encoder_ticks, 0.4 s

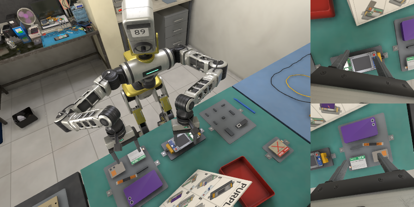R joints 81 63 -56 111 -98 102 42, 454 -300 116, 33 1 -94, 3 -100 0, 87. L joints 101 8 -88 79 -95 84 49, 511 -46 82, 30 -10 -95, -40 -92 -2, 74. Torso joints 242. Base. Camera 766 -285 763, -59 25 -76, 47 88 -7
2972,2768,1416,3315,932,3211,2521,87,3195,2136,1041,2948,972,3000,2602,74,242,0,0,2048

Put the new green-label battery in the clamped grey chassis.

2908,2791,1398,3447,917,3170,2630,87,3217,2333,1006,3110,940,3018,2657,74,243,0,0,2048
